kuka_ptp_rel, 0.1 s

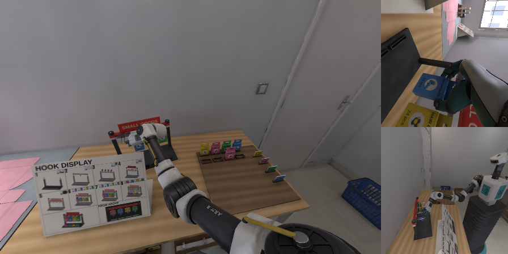R joints 50 -8 64 28 -64 -98, 740 -81 172, 75 -8 -65, 11 99 1, 51, tips 15 14 124, 24 80 126, 7 80 125, -11 43 56, -22 42 51. Torso joints 371. Base. Head -31 33. Camera 81 -48 672, 71 -43 -56, -51 -86 1

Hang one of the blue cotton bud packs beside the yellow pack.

PTP_REL {A1 -0.06, A2 0.00, A3 0.05, A4 0.00, A5 0.01, A6 -0.01}
GRIP(36.7)
SET_thumb({thumb_x -0.1, thumb_y -3.5, thumb_z 0.5})
SET_index({index_x 0.5, index_y 2.6, index_z -0.1})
SET_middle({middle_x 0.1, middle_y 2.0, middle_z 0.5})
